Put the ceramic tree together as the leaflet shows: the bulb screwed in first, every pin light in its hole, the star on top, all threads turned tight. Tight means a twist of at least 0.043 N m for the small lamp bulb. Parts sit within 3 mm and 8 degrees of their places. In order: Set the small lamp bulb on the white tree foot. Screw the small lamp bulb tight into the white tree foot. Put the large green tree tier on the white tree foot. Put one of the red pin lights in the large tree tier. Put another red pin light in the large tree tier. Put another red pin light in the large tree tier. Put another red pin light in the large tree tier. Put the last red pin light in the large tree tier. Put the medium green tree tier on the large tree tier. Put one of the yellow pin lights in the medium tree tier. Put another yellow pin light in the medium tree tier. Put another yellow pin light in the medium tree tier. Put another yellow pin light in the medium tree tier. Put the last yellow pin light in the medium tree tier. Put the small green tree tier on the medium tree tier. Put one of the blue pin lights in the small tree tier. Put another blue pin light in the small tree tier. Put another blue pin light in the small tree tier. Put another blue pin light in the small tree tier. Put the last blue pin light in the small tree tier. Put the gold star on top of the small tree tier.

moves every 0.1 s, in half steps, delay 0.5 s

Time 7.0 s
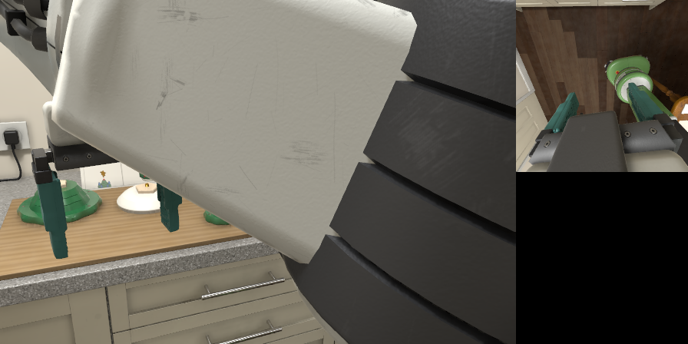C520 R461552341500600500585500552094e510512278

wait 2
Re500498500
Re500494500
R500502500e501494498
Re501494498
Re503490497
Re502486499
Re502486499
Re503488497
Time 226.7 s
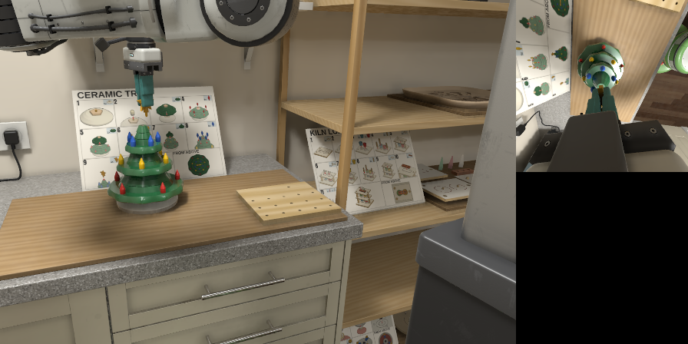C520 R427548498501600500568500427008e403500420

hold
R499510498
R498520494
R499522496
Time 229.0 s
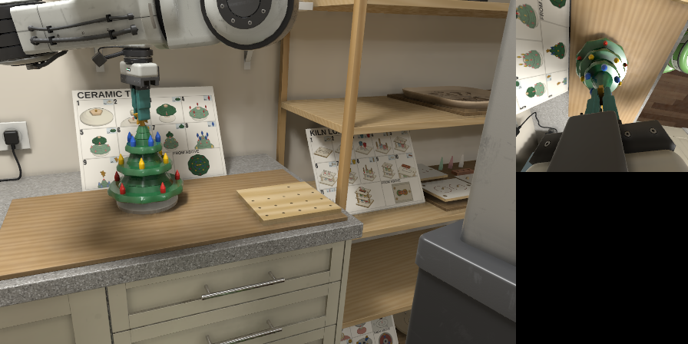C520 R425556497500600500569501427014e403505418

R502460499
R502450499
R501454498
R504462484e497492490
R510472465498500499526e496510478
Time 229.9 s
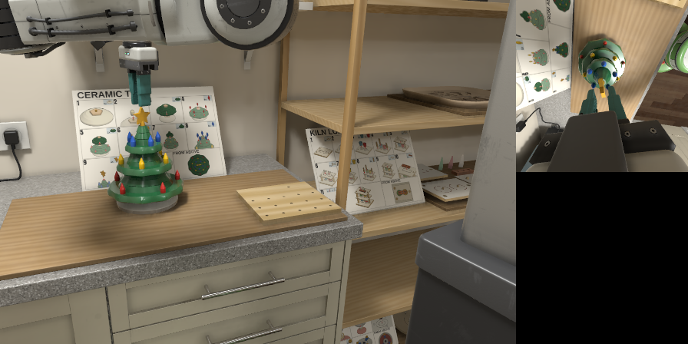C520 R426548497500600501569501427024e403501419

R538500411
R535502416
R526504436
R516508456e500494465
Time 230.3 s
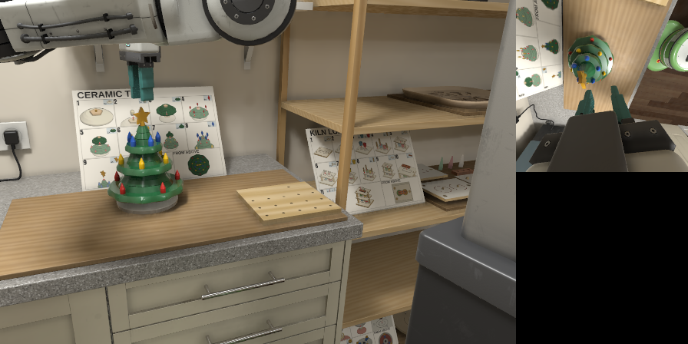C520 R430542484500600500569501427038e401503411

R510506478e497486478
hold
hold
R500500500
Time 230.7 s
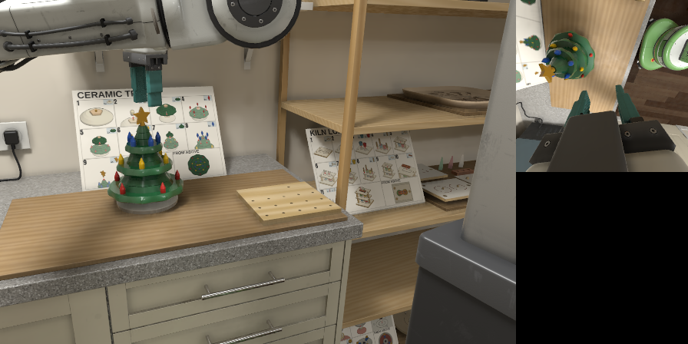C520 R438542467499600501569501427050e400505398

hold
hold
hold
hold
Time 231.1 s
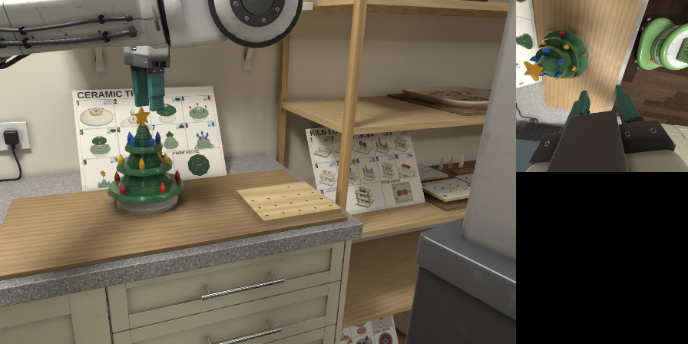C520 R439543463500600500569500427050e400504393

hold
hold
hold
hold
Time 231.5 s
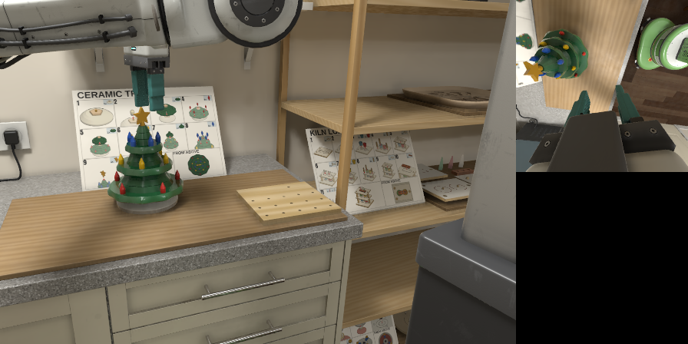C520 R439543462500600500569500427050e400504393

hold
hold
hold
hold
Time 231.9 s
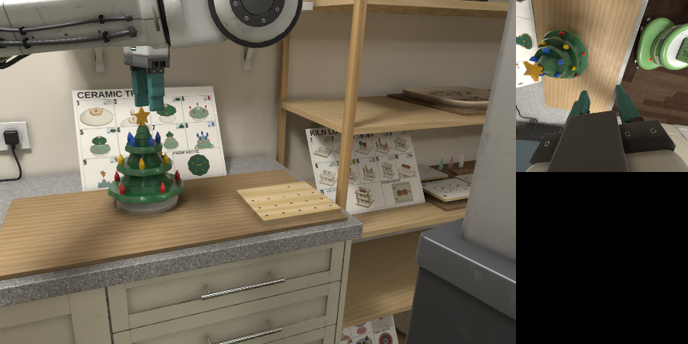C520 R439543463500600500569500427050e400504393

done
